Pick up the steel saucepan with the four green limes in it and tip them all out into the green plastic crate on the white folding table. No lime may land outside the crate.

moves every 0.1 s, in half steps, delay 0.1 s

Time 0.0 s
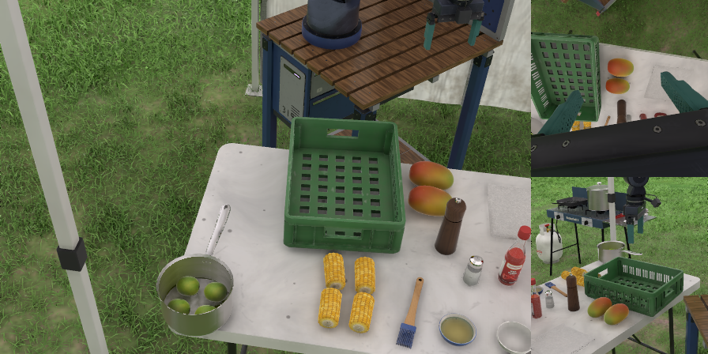C544 R616754642498600497598502520110e540648730

hold
R490504493502506501500
R478510481506516501500
R456520465512532499500
R441526452516544498500
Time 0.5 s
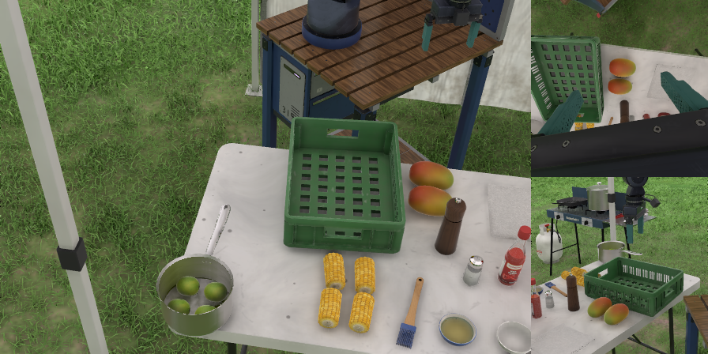C544 R614755640498600499599502515110e539648729

R422532439519556497500
R412536428521562496500
R403540422523568493500
R401542418522570490500
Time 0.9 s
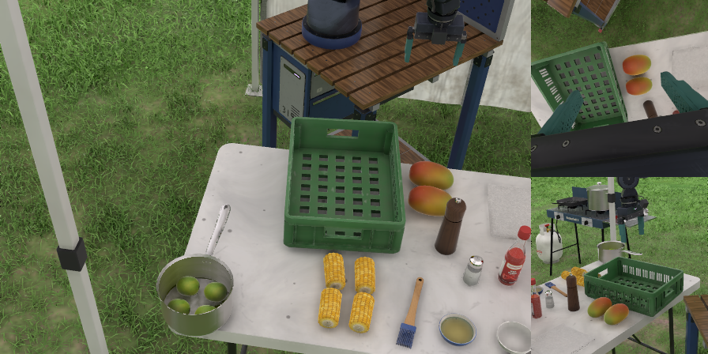C544 R602760630502599510599500484110e534653719

R399540418520572489500
R397540417518572488500
R396538414515572487500
R394538413513572486500
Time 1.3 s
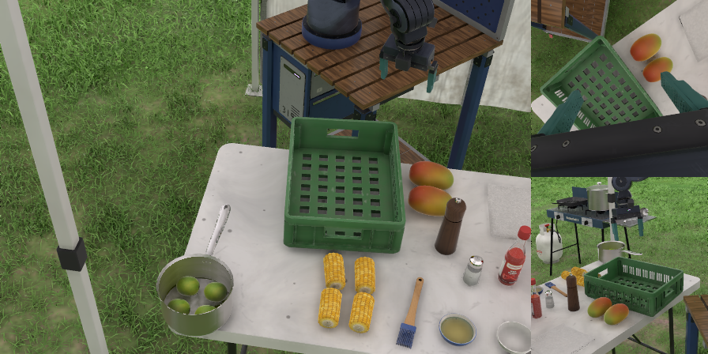C544 R585767617514597519584498445110e525660709

R395538412511572485500
R394538409509572484500
R393538406507572484500
R393538406506574483500
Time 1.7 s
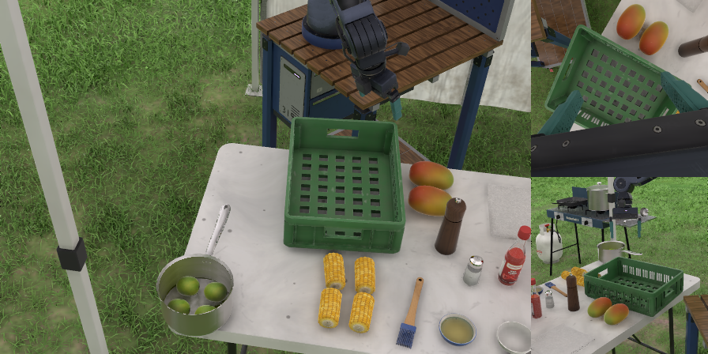C544 R568774602530594516554497416110e515667702

R391538405503574484500
R392538404500574485460
R392540404499574487460e459538479
R391540401498574486460e463536479
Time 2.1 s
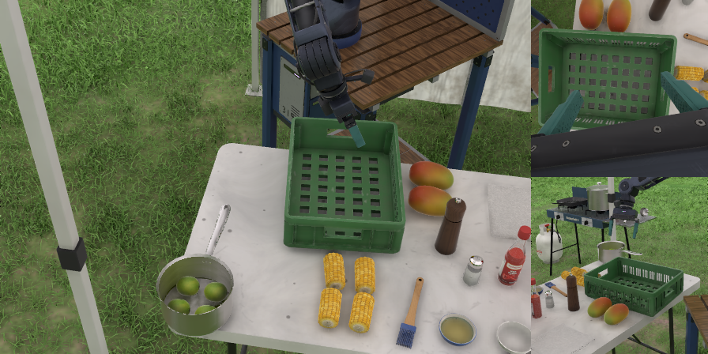C544 R550780586543590502515496401110e505674697

R393540402497574488500
R393542402494574489460
R394542400494574489460
R394544400493574490469
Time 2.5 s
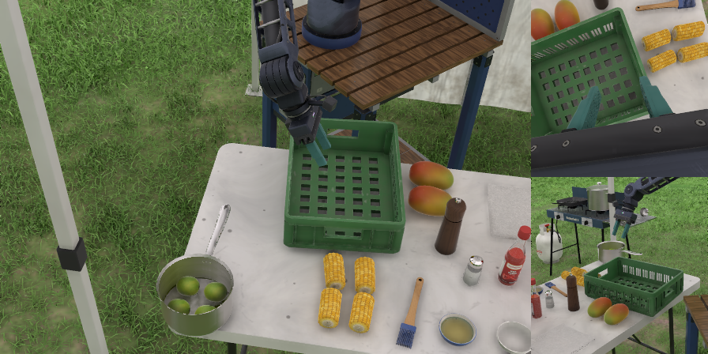C544 R532787569546587482472495404045e500681693

R394544400492574492500
R395546401494576495500
R397548402493576497500
R399548402493576497500
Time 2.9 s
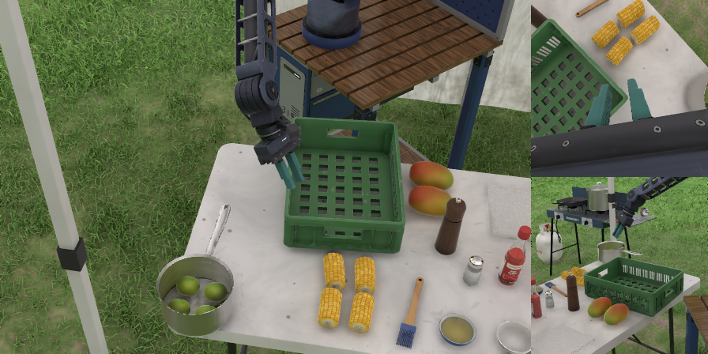C544 R514794553538584461435495425024e497687688

R403550404492576499500
R405552403494576499500
R409556405496576500500
R413556406496576500500
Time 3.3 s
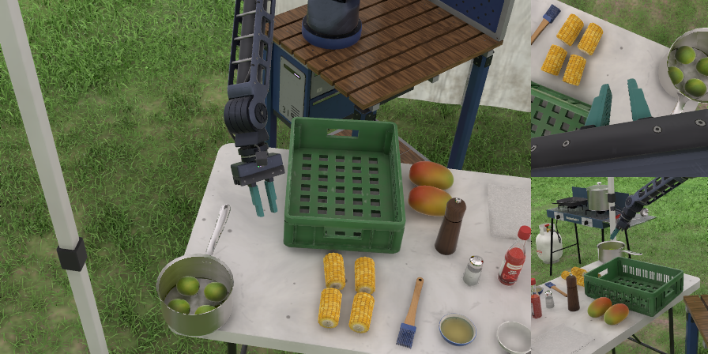C544 R498803537519582446409494459024e501694679

R421554412496572500500
R430550421497566503500
R444544434497556503500
R458536446498544504500
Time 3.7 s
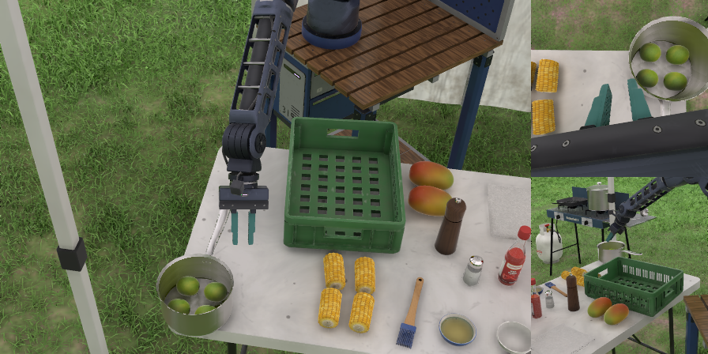C544 R484812523496581442400494499024e515704665

R475524463499530502500
R487512479499516502500
hold
hold
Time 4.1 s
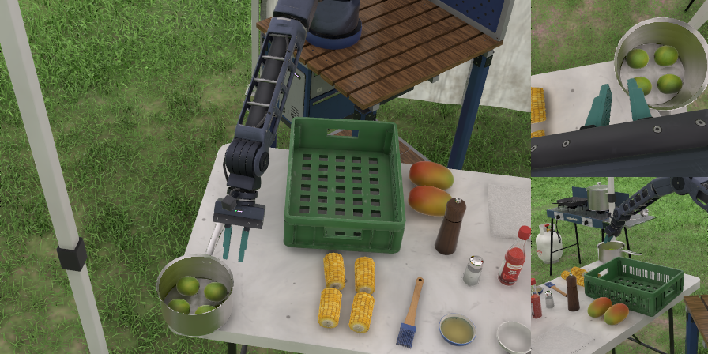C544 R480816517486581443401494515024e525713656

hold
R502516495
R502532490
R501548483
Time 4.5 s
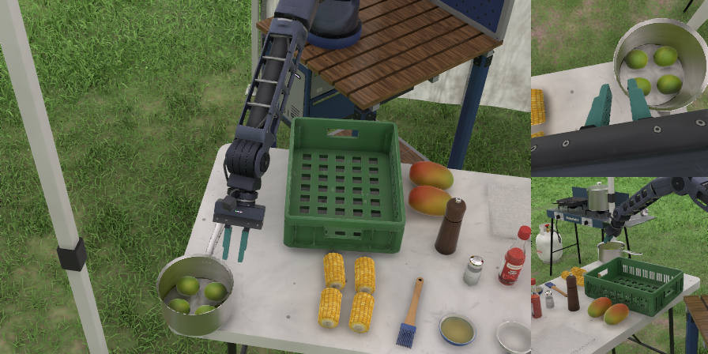C544 R480817516485581443401493516024e526713656

R500552480
R496550474
R494550469
R490554463
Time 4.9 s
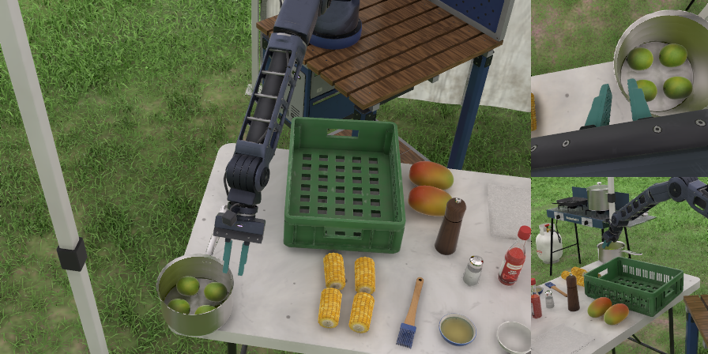C544 R480826513485581443401493515024e525720653

R488560458e499586467
R489562456e499594467
R491562457e498594471
R489552465
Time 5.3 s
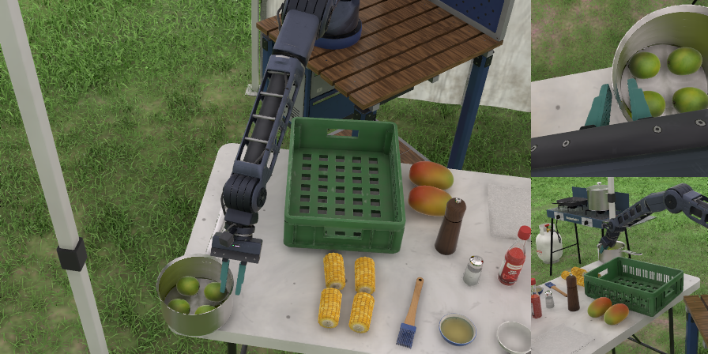C544 R478835506485581443401493515024e525734648

R491540472
R495522482
hold
hold
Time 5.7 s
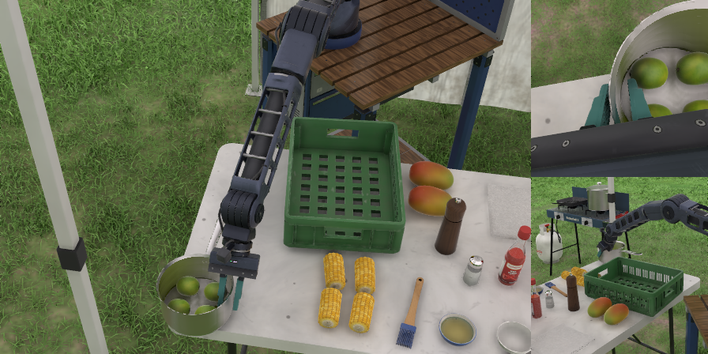C544 R477842502485581443401493515024e524746644

R500502500500500500476
hold
hold
hold
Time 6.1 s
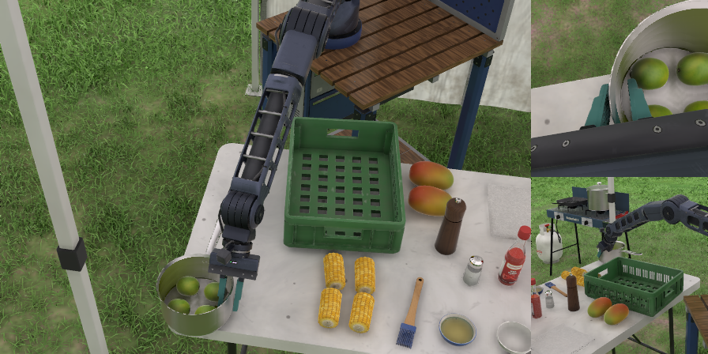C544 R477842501485581443401493516022e524747644

hold
hold
hold
hold
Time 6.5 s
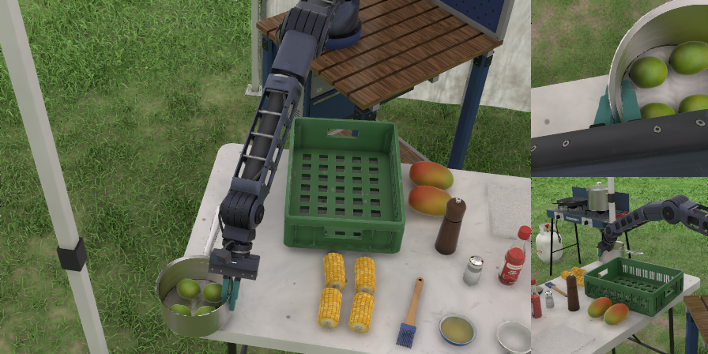C544 R477842501485581443401493515009e524747644

R500486500
R500472500
R500450500
R497428501
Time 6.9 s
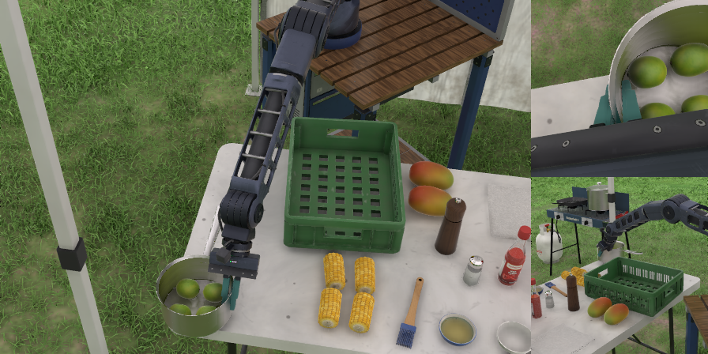C544 R477841501487581442401495516009e523746645

R501404503502502505500
R502386501503504508500
R504376500503512508500
R509374495501522507500
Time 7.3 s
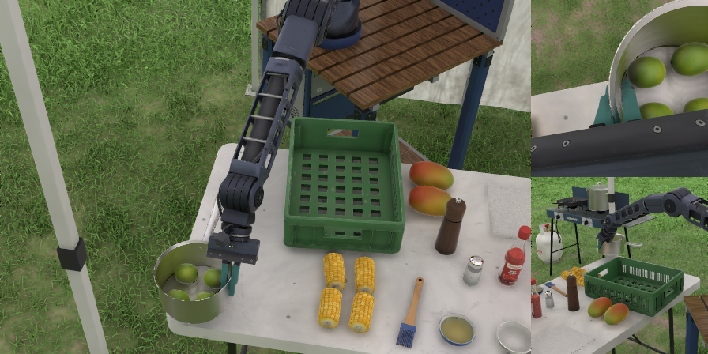C544 R477826501485581443402494517009e524738646

R509390495502530505500
R511408494500532504500
R509432495500528504500
R508448497500522504500
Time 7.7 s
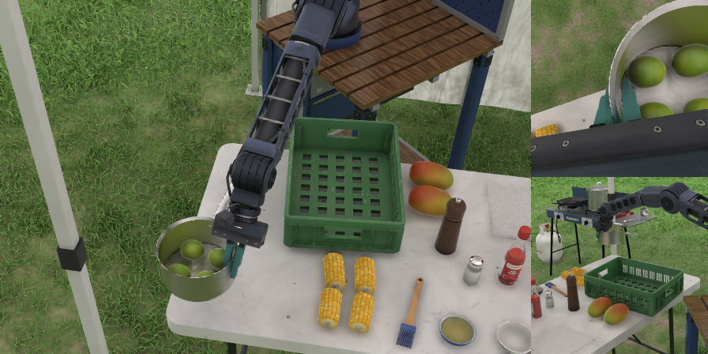C544 R478810501476581447406494533009e533732646

R505466498503514503500
hold
hold
hold
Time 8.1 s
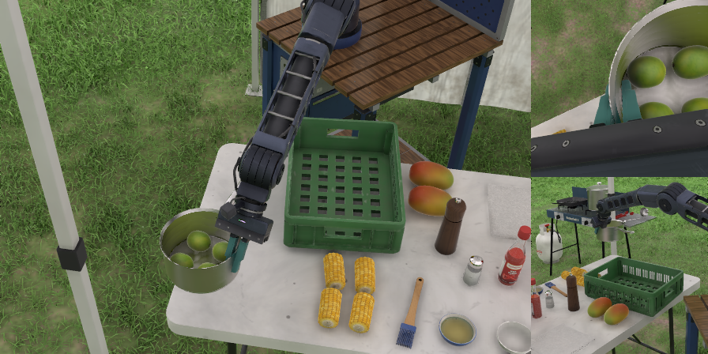C544 R479805500471581449409494541009e537732646

hold
hold
hold
R500494504504500506500
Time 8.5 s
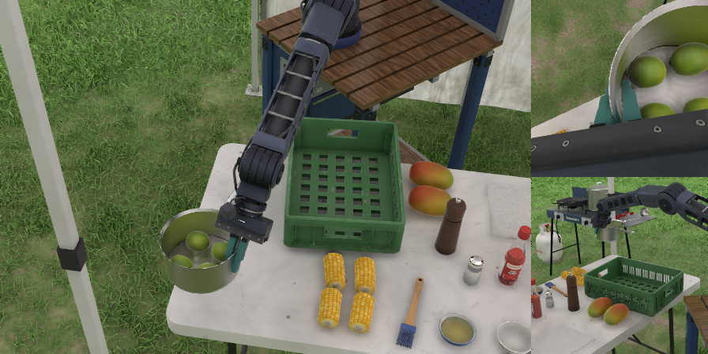C544 R479805500471581448409494541009e537732646

hold
hold
hold
hold
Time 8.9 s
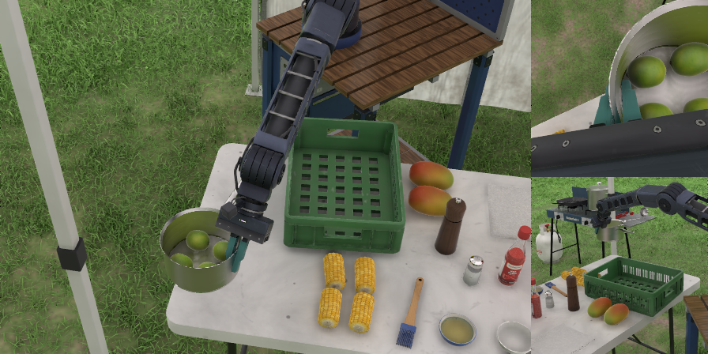C544 R479805500471581449409493541009e538732646

R517494510503506503500
R537494521503514503500
R564494533503524503500
R582494543501532503500
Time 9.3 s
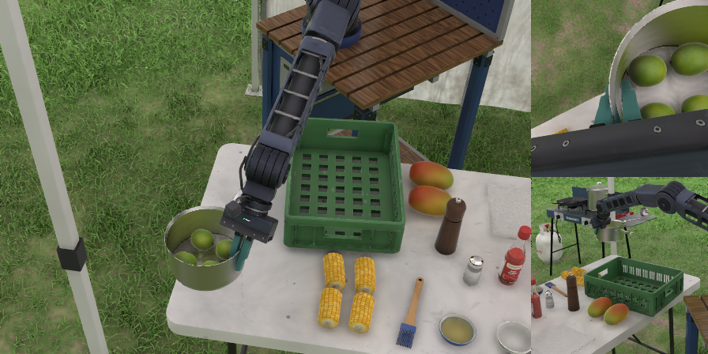C544 R482805502469581450411493545009e541730646

R599494553500538504500
R609490560497544503500e657464517
R615484567495546502500e664468525
R615480571493548501500e663472531
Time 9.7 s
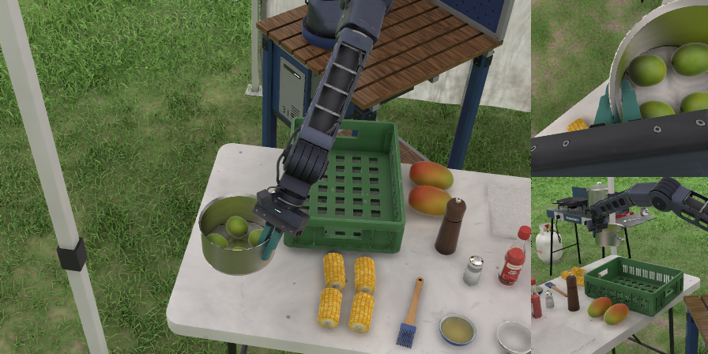C544 R498804510458580456423495564009e561723648

R614470573489546500500e658474540
R610466573486546498500e650476547
R606464571482542496500e641476552
R600466571478540495500e632476557
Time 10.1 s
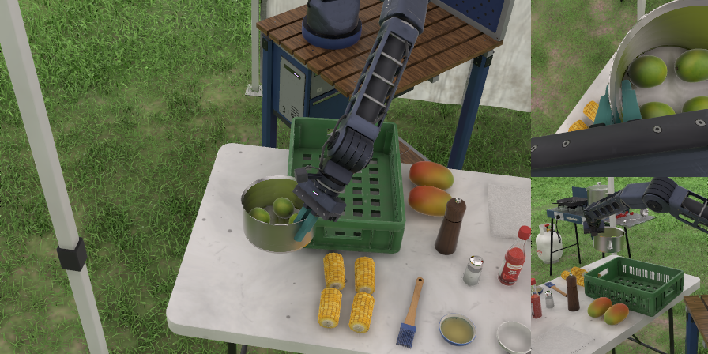C544 R516800521449577462443503582009e587718654

R594468570475538493500e624478560
R585472569472536490500e616478563
R577476567470532489500e607480565
R572478565466528487500e600480566
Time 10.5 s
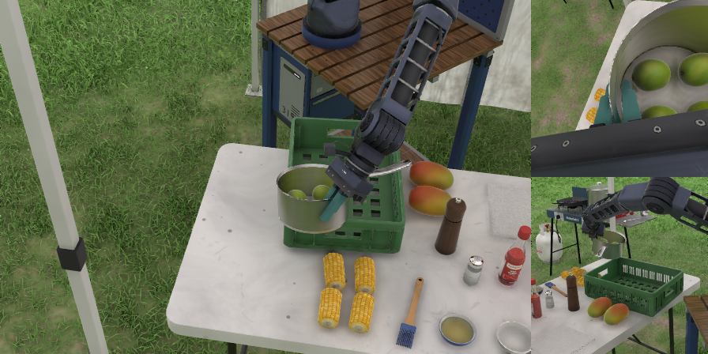C544 R532796532445574461462520590009e608714664

R564478563464526486500e590480569
R558478561464522486500e584478568
R553478559463520484500e573478568
R547480556463516486500e567478567
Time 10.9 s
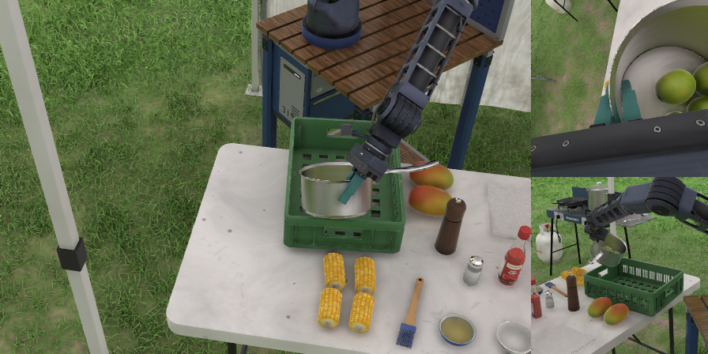C544 R542793542445568452478543587009e624711675

R539480555461514485500e557478563
R530480551460510487500e549478561
R522480549457508488500e540474557
R516480549457504489500e529470552
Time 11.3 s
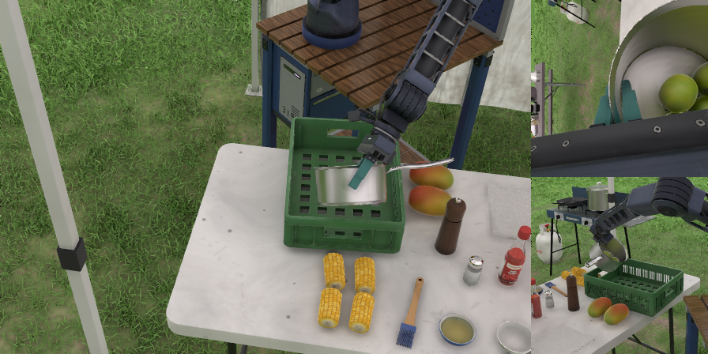C544 R548790551446559440489565575009e635708686

R509482552456502491500e518468548
R502484554455500493500e508464541
R496488557452500494500e502466534
R493492565452500494500e501472527
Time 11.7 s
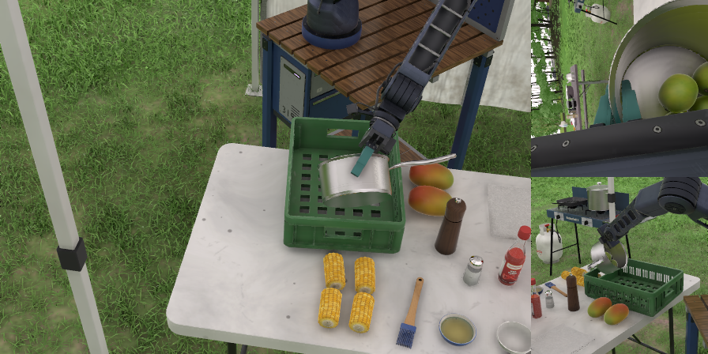C544 R550788558448544427493583555009e640704694

R494502563455500493500
R497510560457500494500
R496514557460500495500
R495514555464500497500
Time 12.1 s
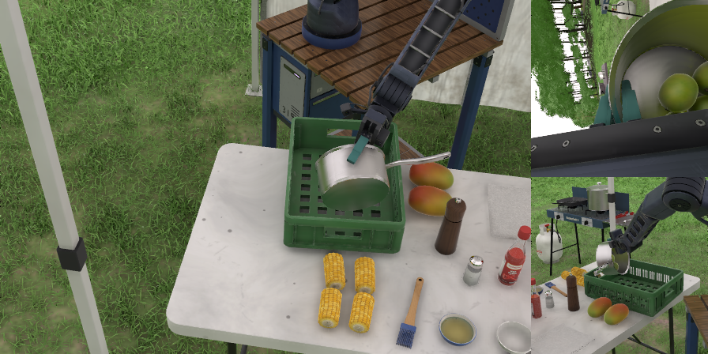C544 R549789569449524417496595530009e641701698

R493508550467500496500
R495502546468500494500
R495496541470500493500
R495490540470500493500e514520498
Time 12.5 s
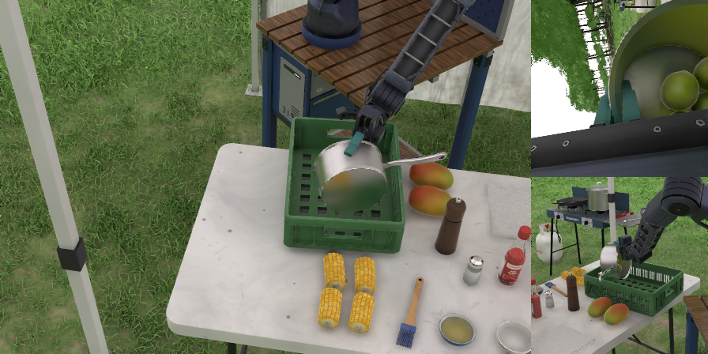C544 R548790577450509414498599511009e643704697

R495490540472500494500e518524499
R497488540469500495500e521528498
R495486541471500496500
R496484542471500496500
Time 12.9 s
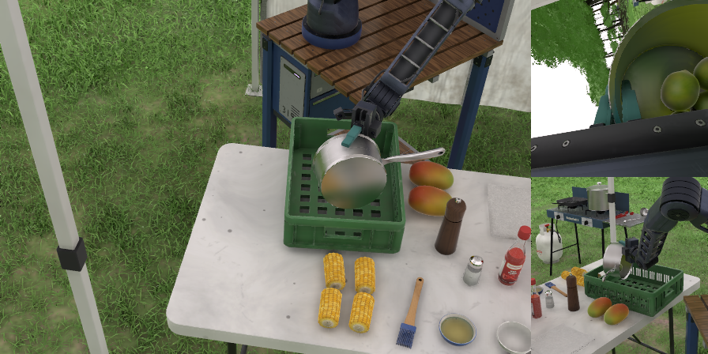C544 R547789583450496413500600495009e645707697

R495480541471502496500
R496478542471502496500
R495476540471500496500
R495478540473500497500
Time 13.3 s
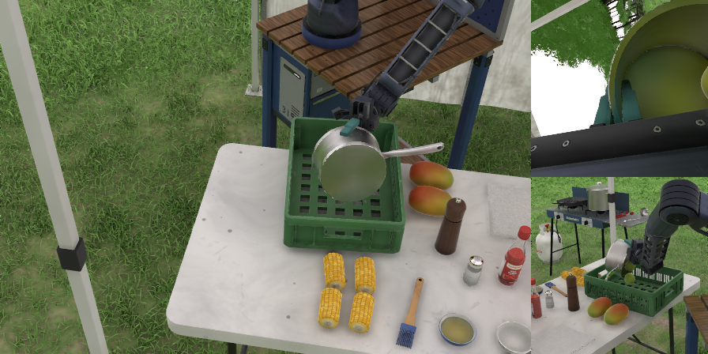C544 R546786590449483415502598480009e647710697

R495484535475500498500e517528497
R497490531478500499500
R497494521
R498496510492500499500
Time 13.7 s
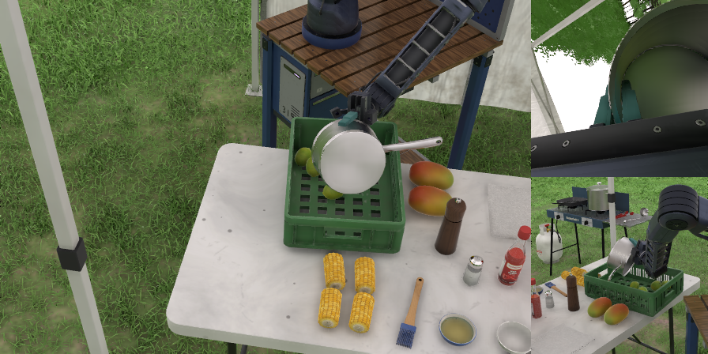C544 R546784596450473418503594467009e650714697

hold
hold
R500498500496500498500
hold
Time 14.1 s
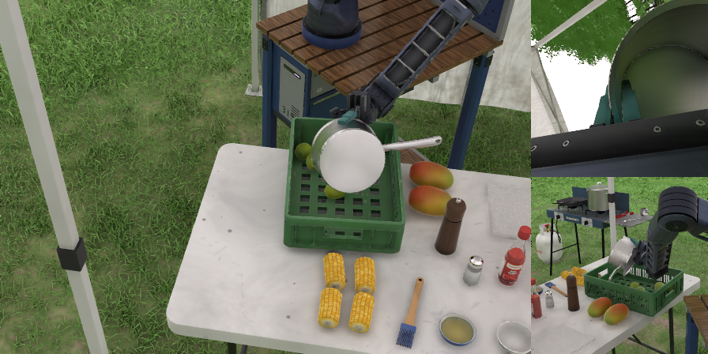C544 R546784597450472418503594466009e650715697

R500498500496500498500
hold
R500496500496500498500
hold
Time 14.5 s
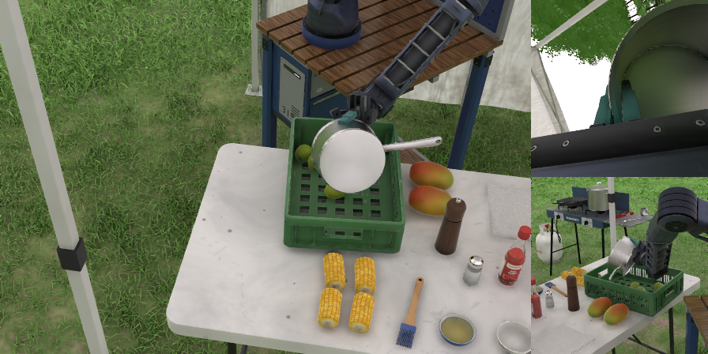C544 R546784597450471419503594465009e651715697

hold
hold
hold
hold
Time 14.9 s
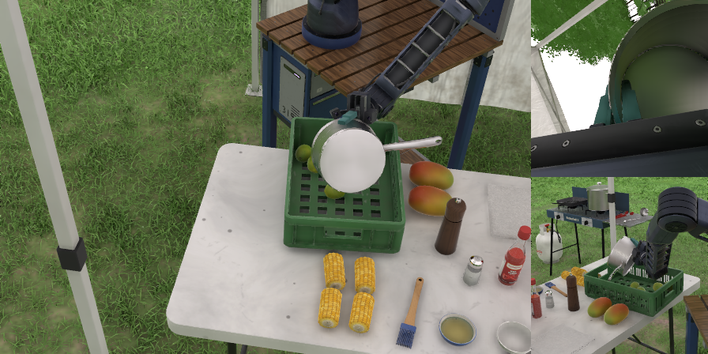C544 R546784597450471419503593465009e651715697

hold
hold
R501500487505500498500
R502504475513500499500
